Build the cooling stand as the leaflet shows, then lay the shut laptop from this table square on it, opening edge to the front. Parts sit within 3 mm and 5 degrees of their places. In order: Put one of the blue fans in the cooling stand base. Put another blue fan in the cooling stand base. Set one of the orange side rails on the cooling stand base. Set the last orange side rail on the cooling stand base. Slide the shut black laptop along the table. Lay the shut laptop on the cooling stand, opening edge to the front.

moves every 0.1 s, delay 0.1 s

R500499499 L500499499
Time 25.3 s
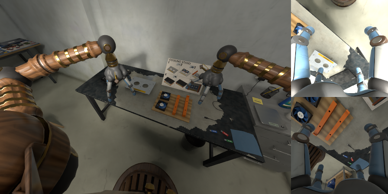C547 R606626380499600502588501452195t500390679i609500679m500609679r391500679e657562287 L458614377504600501453503412196t500610679i610500679m500390679r390500679e362563333

R500498499 L500498499
R500495499e499497502 L500495499e502497502
R500491499e499493502 L500491499e502492502
R500487499e499489503 L500487498e502487501
R500483498e498485503 L500483498e502485502
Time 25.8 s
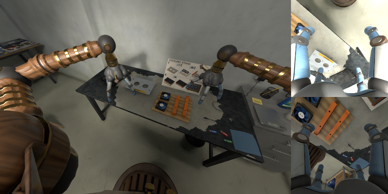C547 R606626380499600502588502452195t500390679i609500679m500609679r391500679e657562287 L458614377504600501453503412196t500610679i610500679m500390679r390500679e362563333

R500479499e498483503 L500479499e503483503
R500476499e498480503 L500476499e502480503
R500476499e498479503 L500476499e503478503
R500477499e498479503 L500477499e502479502
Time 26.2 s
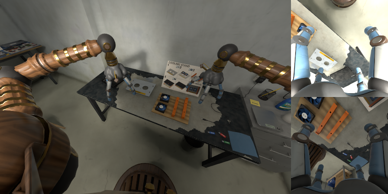C547 R605625380499600502588502452195t500390679i609500679m500609679r391500679e657561287 L458613377504600501453503412196t500610679i610500679m500390679r390500679e362562333

R500480499e498482503 L500480499e503483503
R500481499e499483503 L500481499e502483502
R500480499e499482502 L500480499e502481502
R500480498e499482502 L500480499e502481502
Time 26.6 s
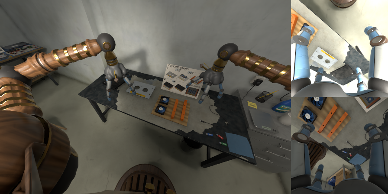C547 R605624380499600502588502452195t500390679i609500679m500609679r391500679e657561287 L458613377504600501453503412196t500610679i610500679m500390679r390500679e362562333

R500480498e499482502 L500479498e502481502
R500478499e498480503 L500478499e501479502
R500477499e498479503 L500477499e503478503
R500479499e498480503 L500479499e502480503
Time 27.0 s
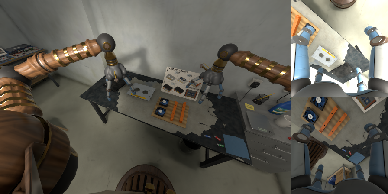C547 R605624380499600502588502452195t500390679i609500679m500609679r391500679e657561287 L458613377504600501453503412196t500610679i610500679m500390679r390500679e362562333

R500478499e498480503 L500479499e502480502
R500480499e498482503 L500481499e502483502
R500483499e498485503 L500482498e502485502
R500486499e499488503 L500485498e502487502
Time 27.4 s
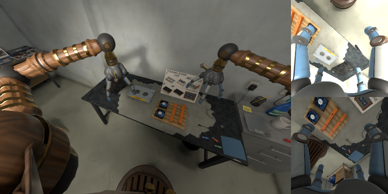C547 R605624380499600502588501452195t500390679i609500679m500609679r391500679e657560287 L458612377504600501453503412196t500610679i610500679m500390679r390500679e362560333

R500482498e499484503 L500482499e502484503
R500477498e499479502 L500477499e502479503
R500475499e498478503 L500475498e502477502
R500480499e498482503 L500480498e502481502
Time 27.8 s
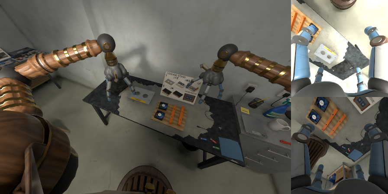C547 R605624380499600502588501452195t500390679i609500679m500609679r391500679e657561287 L458613377504600501453503412196t500610679i610500679m500390679r390500679e362562332

R500484499e498486503 L500484499e502485503
R500481499e499483503 L501481499e502483503
R500477499e498479503 L501477499e502479503
R500477498e498478503 L500477499e503477503
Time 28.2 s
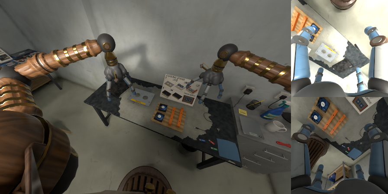C547 R605624380499600502588502452195t500390679i609500679m500609679r391500679e657560287 L458613377505600501453503412196t500610679i610500679m500390679r390500679e362561332

R500478498e498479503 L499478498e502479502
R500479498e498481503 L500479498e501482502
R500478499e498481503 L500478499e502480503
R500477499e498479503 L500477499e502478503
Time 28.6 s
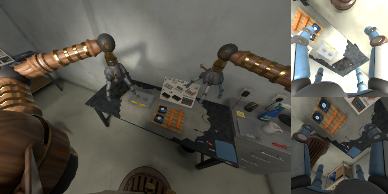C547 R605624380499600502588501452195t500390679i609500679m500609679r391500679e657561287 L458613377504600501453503412196t500610679i610500679m500390679r390500679e362562332

R500479499e498480503 L500479499e502479503
R500483498e498482503 L500483498e501482502
R500487498e498486503 L500486498e501486502
R500490499e498492503 L500490499e501491502
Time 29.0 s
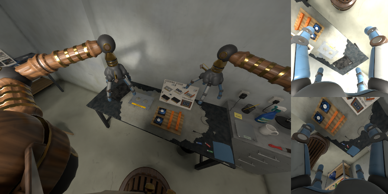C547 R605626380500600502588501452195t500390679i609500679m500609679r391500679e657562287 L458614377504600501453503412196t500610679i610500679m500390679r390500679e362563332

R500494499e498496503 L500495499
Re498499503
hold
hold
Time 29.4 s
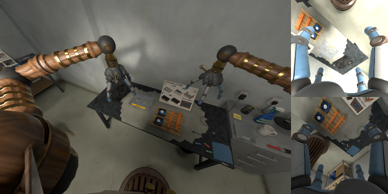C547 R605626380499600502588501452195t500390679i609500679m500609679r391500679e657562287 L458615377504600501453503412196t500610679i610500679m500390679r390500679e362563332

hold
B501502500
B503506499
B506512498
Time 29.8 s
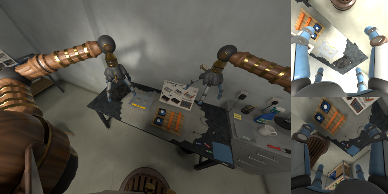C547 R605626380499600502588502452195t500390679i609500679m500609679r391500679e657562287 L458614377504600501453503412196t500610679i610500679m500390679r390500679e362563332

B509518497
B512524496
B515529495
B517534494
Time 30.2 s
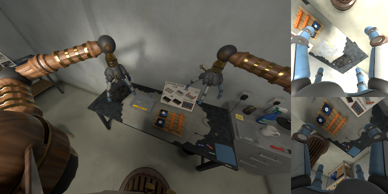C547 R605626380499600502588502452195t500390679i609500679m500609679r391500679e658562287 L458614378504600501453503412196t500610679i610500679m500390679r390500679e362563332

B519539493
B522544492
B525549491
B526552491
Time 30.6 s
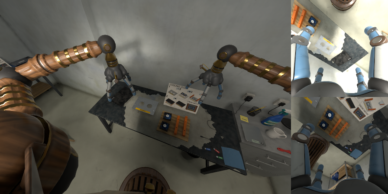C547 R605626380499600502588502452195t500390679i609500679m500609679r391500679e659562286 L458614377504600501453503412196t500610679i610500679m500390679r390500679e363563331

B528555491
B530558490
B531561489
B531563489
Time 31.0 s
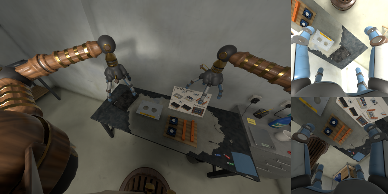C547 R605626380499600502588502452195t500390679i609500679m500609679r391500679e657562287 L458614377504600501453503412196t500610679i610500679m500390679r390500679e362563332

B532564489
B533565489
B533565489
B532565489
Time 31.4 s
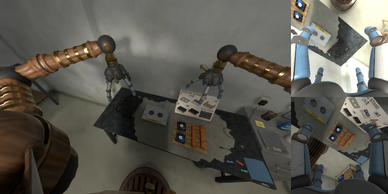C547 R605626380499600502588502452195t500390679i609500679m500609679r391500679e660562285 L458614377504600501453503412196t500610679i610500679m500390679r390500679e365563329

B532564489
B532562489
B531560489
B529558490
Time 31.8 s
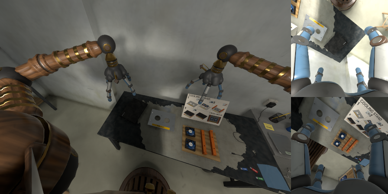C547 R606626380500600502588501452195t500390679i609500679m500609679r391500679e660562285 L458614377505600501453503412196t500610679i610500679m500390679r390500679e365563329

B528555491
B526551491
B524547492
B521543493
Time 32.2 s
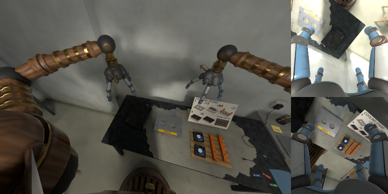C547 R606626379500600502588501452195t500390679i609500679m500609679r391500679e660562285 L458614377505600501453503412196t500610679i610500679m500390679r390500679e364563329

B519538493
B517533494
B514528495
B511523496
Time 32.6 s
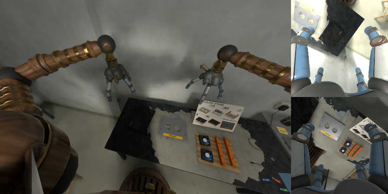C547 R606626379500600502588501452195t500390679i609500679m500609679r391500679e659562285 L458614377505600501453503412196t500610679i610500679m500390679r390500679e364563331

B508517497
B505511498
B503505499
hold
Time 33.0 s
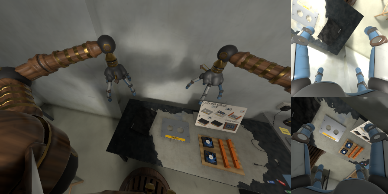C547 R606625379500600502588501452195t500390679i609500679m500609679r391500679e658562286 L458614377505600501453503412196t500610679i610500679m500390679r390500679e363563332

hold
hold
hold
hold
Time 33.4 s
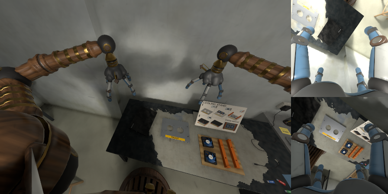C547 R605626380499600502588502452195t500390679i609500679m500609679r391500679e657562287 L458614377504600501453503412196t500610679i610500679m500390679r390500679e361563332

hold
hold
R499500498
R498501498500500501500
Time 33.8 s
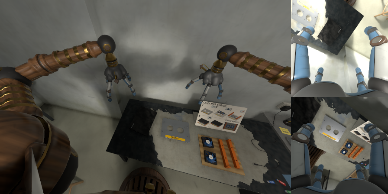C547 R605626380499600502588501452195t500390679i609500679m500609679r391500679e657562287 L458614377504600501453503412196t500610679i610500679m500390679r390500679e362563332

R497501499500500502500
R496502500501500503500
R494503500501500503500
R493503499501500504500
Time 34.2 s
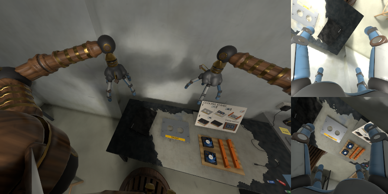C547 R604627380496600503588505452195t500390679i609500679m500609679r391500679e657563287 L458614377504600501453503412196t500610679i610500679m500390679r390500679e362563332

R492503499501500504500
R492503499501500505500
R490504499501500505500e498515503
R489505500501500506500
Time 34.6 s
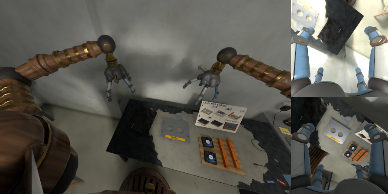C547 R599629380489599504587512452195t500390679i609500679m500609679r391500679e658569286 L458615377504600501453503412196t500610679i610500679m500390679r390500679e362563332

R488505500501500507500
R488504500501500507500
R487504500502500507500
R486504500502500508500e499521499
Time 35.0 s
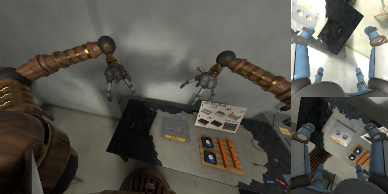C547 R594631381480598505586520453195t500390679i609500679m500609679r391500679e658573286 L458615377504600501453503412196t500610679i610500679m500390679r390500679e362563332

R485504500502500509500e498522500
R484504501502500509500e497523500
R484502501502501509500e497522499
R483503500502501510500e496525499
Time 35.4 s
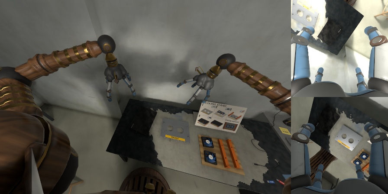C547 R586633382466594508582534453195t500390679i609500679m500609679r391500679e657584285 L458614377504600501453503412196t500610679i610500679m500390679r390500679e362563332

R483502501502501511500
R482501501502501511500
R482500501503501511500
R482499502503502512500e494528497
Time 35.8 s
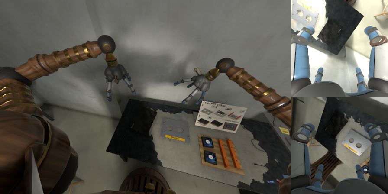C547 R577633383452587512575548453195t500390679i609500679m500609679r391500679e656593283 L458614377504600501453503412196t500610679i610500679m500390679r390500679e362563332

R483498502503502513500e492531497
R483498502503502513500e492529496
R483496502503503513500e491528496
R484495501503503513500e490529495
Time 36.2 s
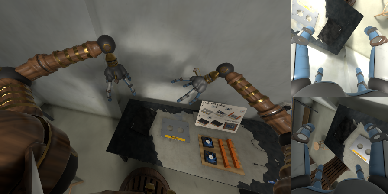C547 R570632385439577517564561453195t500390679i609500679m500609679r391500679e654603281 L458614377504600501453503412196t500610679i610500679m500390679r390500679e362563332

R485494502503503514500e489530494
R486493503503503514500e488530494
R487492503503504515500e487530494
R489491503503504515500e487530492
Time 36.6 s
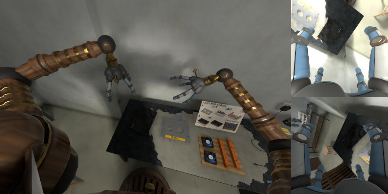C547 R563629387425563523548574453195t500390679i609500679m500609679r391500679e650615278 L458614377504600501453503412196t500610679i610500679m500390679r390500679e362563332

R491491503503505515500e485530492
R492489504503505515500e483530492
R493489503503505515500e482530492
R495489503503506516500e481530491
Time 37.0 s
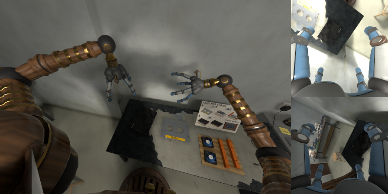C547 R559624390414541531524585454195t500390679i609500679m500609679r391500679e643631272 L458614377504600501453503412196t500610679i610500679m500390679r390500679e362563332

R498489504503506516500e480530490
R500488504503507516500e478529490
R501489504502507516500e477529489
R503490505502508516500
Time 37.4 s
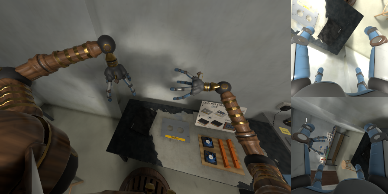C547 R558618392411519541499590456195t500390679i609500679m500609679r391500679e634644267 L458614377504600501453503412196t500610679i610500679m500390679r390500679e362563332

R503493506501508517500
R503495507501508517500
R503498508500509517500
R504500508499510518500
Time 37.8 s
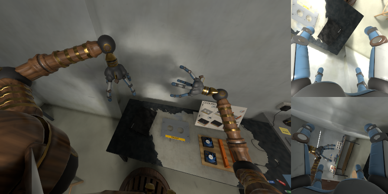C547 R560615396414499551475587458195t500390679i609500679m500609679r391500679e626652263 L458614377504600501453503412196t500610679i610500679m500390679r390500679e362563332

R505502508498510518500
R505504508498510518500
R505504509498510518500
R505502510498512518500e461520492
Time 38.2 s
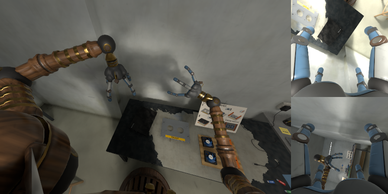C547 R562616401427477564444573462195t500390679i609500679m500609679r391500679e609665257 L458614377504600501453503412196t500610679i610500679m500390679r390500679e362563333

R505498511498514518500e459519493
R505494511499515518500e459517493
R506491510500517518500e460515494
R509491507499518518500e459513492
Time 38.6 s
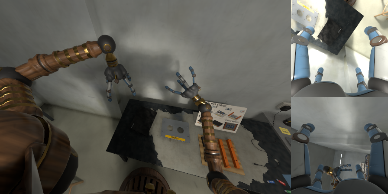C547 R565614407447464577422557473195t500390679i609500679m500610679r391500679e596671254 L458614377504600501453503412196t500610679i610500679m500390679r390500679e362563333

R513492503499519518500e459511490
R516496498498519517500e461510488
R519502492498519517500e463509485
R523506487498519517500e465507482
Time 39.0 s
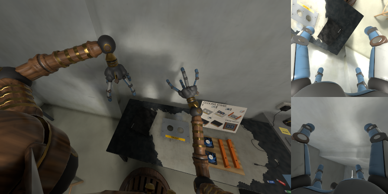C547 R572612409479457588406534495195t500390679i609500679m500610679r391500679e579676249 L458614377504600501453503412196t500610679i610500679m500390679r390500679e363563333

R529509482497520517500
R536510478497520518500
R544509474498520518500
R552508471499520518500
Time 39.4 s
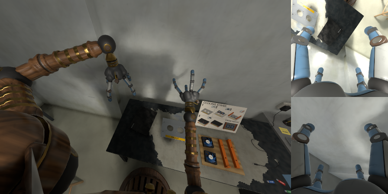C547 R587618402516460590403510522195t500390679i609500679m500610679r391500679e565679240 L458614377505600501453503412196t500610679i610500679m500390679r390500679e363563333

R558509469499520519500
R561510466500519520500e498501492
R561513463500519520500
R565517457500521522500
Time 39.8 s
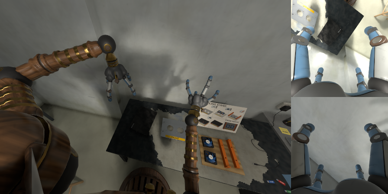C547 R611623389548470583412486546195t500390679i609500679m500610679r391500679e559679235 L458614378505600501453503412196t500610679i610500679m500390679r390500679e363563333

R557520456499520520500
R548522457499519518500e502500496
R542524457499518518500e504500495
R537525456499516518500e503500495
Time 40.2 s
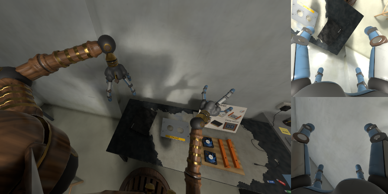C547 R637635367578493563440461570195t500390679i609500679m500610679r391500679e558679229 L458614378505600501453503412196t500610679i610500679m500390679r390500679e363563333

R534528454498516518500e502500495
R530531454497516518500e502500496
R527535453497515519500e502500495
R524540452496513521500e502500493
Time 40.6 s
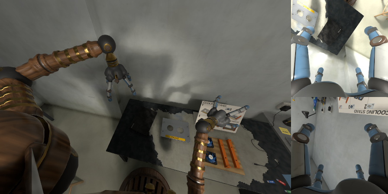C547 R651650347588517544469452582195t500390679i609500679m500610679r391500679e558679225 L458614378505600501453503412196t500610679i610500679m500390679r390500679e363563333

R519543455495511521500e501500493
R515541461496508519500e501499493
R511538466496506518500e501499493
R507534470496504517500e502500494
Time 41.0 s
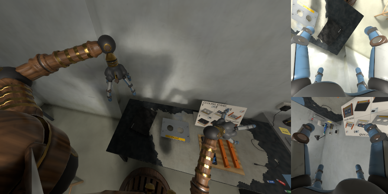C547 R657667331585541533491451587195t500390679i609500679m500610679r391500679e557679221 L458614378505600501453503412196t500610679i610500679m500390679r390500679e363563333

R503532472497503516500e501500494
R501529474497502515500e500500494
R500526475497502514500e501499494
R499524476498502513500e501499494
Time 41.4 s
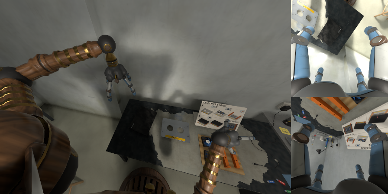C547 R657682319574561527505454589195t500390679i609500679m500610679r391500679e557679216 L458614378505600501453503412196t500610679i610500679m500390679r390500679e363563333

R497522477498501513500e500500494
R496519478498500512500e500500495
R496516480499500511500e501499495
R495515481499500511500e501499495
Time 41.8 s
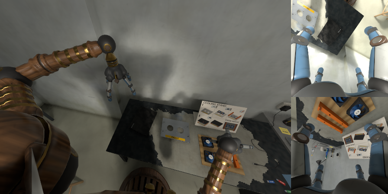C547 R655691310562574525514458590195t500390679i609500679m500610679r391500679e557678212 L458614378505600501453503412196t500610679i610500679m500390679r390500679e363563333

R494513482499500510500e501499496
R494511483499500509500e501499496
R494510485499499509500e501499496
R494509486499499508500e501499497
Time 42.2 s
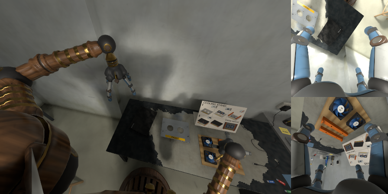C547 R651697302551583524519462590195t500390679i609500679m500610679r391500679e556677209 L458614378505600501453503412196t500610679i610500679m500390679r390500679e363563333

R495507487500500507500e501500497
R495506488500500507500e501500497
R495504489500499506500
R495504490500499506500
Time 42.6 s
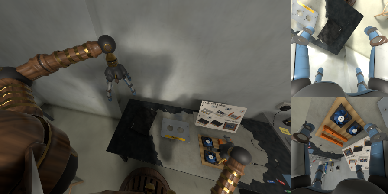C547 R648700298542587524522464591195t500390679i609500679m500610679r391500679e556677207 L458614378505600501453503412196t500610679i610500679m500390679r390500679e363563333

R496503491500499505500
R497502492500499504500
R497502493500499503500
R498502494500500503500e503500498
